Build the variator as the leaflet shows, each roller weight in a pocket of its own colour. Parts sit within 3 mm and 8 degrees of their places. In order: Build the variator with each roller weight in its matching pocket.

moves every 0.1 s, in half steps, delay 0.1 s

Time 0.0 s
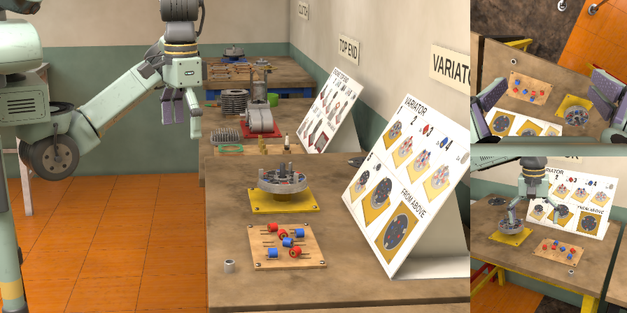C517 R474574541500600500458500591120e459551622

hold
B503502500
B511505500
B524511500
B536517500
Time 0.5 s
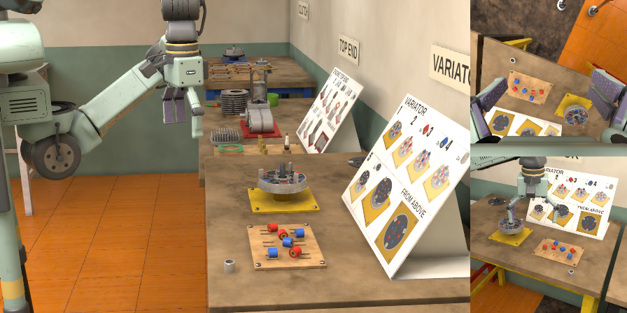C517 R476574543500600500458500591120e460551623

B545522499
B553525499
B558527499
B562529500
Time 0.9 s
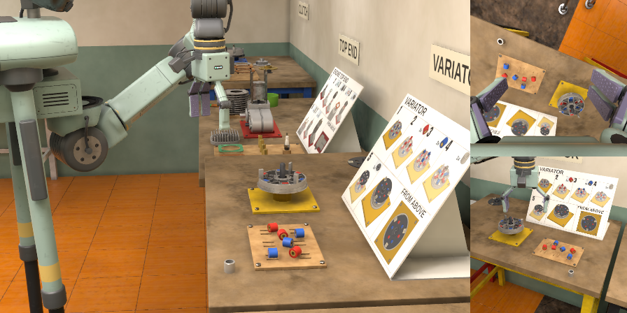C517 R489574559500600500458500591120e472551637

B563529499
B558527499
B554525499
B546522500
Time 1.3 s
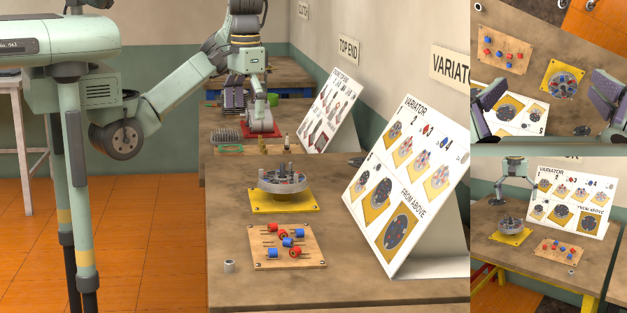C517 R507574580500600500458500591120e490551658

B538518500
B527513500
B515507500
hold
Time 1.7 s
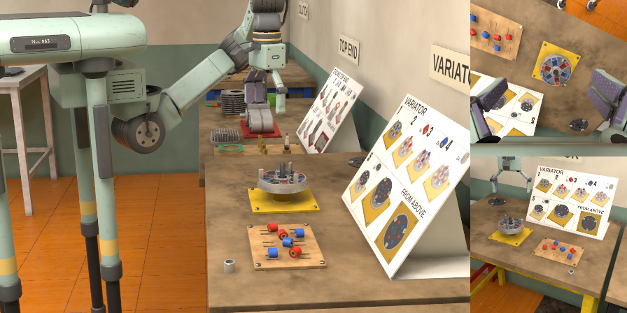C517 R518575592500600500458500591120e502551672

hold
hold
hold
hold
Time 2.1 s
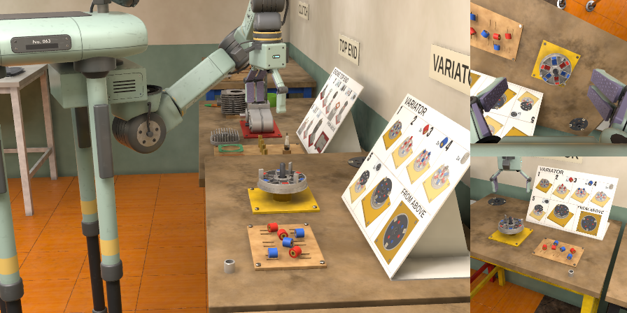C517 R517574592500600500458500591120e503551673

R502508485500508500460
R506516465500518500460
R511534430500530500460
R515546402500540500460
R516558385500546500460
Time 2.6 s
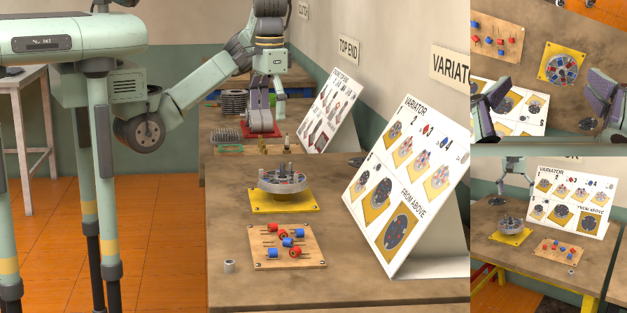C517 R519578585500600500469500595107e507552667

R518560384500546500460
R517560389498544499460
R517564387498546499460
R517566389498546499460
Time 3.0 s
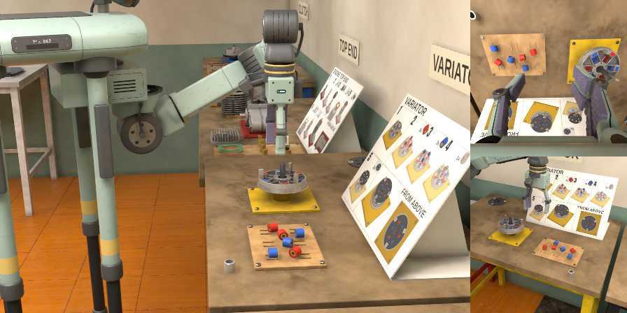C517 R523590562499600501500499600071e516558647

R517570389498548499468
R517574393498546499500
R516576399498544499500
R514576413498542499500
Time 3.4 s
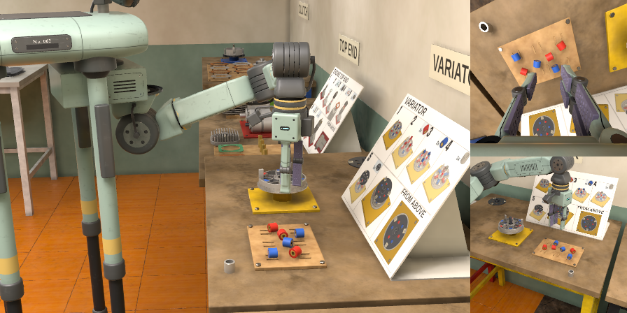C517 R526604540499600500533500595034e521567627

R512574428498538499500
R507558452499528498500
R505540474499518498500
R504518491
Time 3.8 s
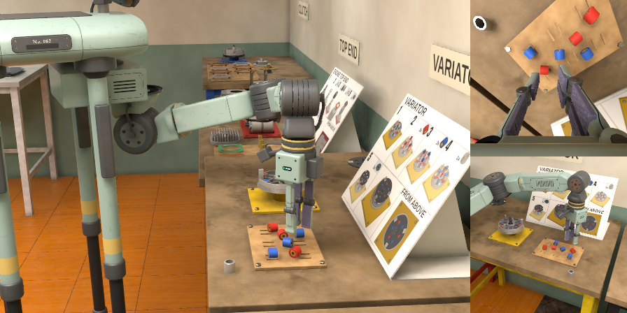C517 R529618525499600501556500583030e521575613

R501508498
hold
hold
R498512499498508501500
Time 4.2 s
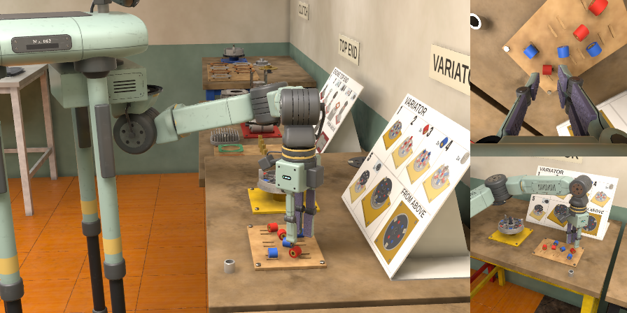C517 R529621524500600500558500581030e521576612

R495526497498514501500
R498532499500512500500
R500524500
R500514500
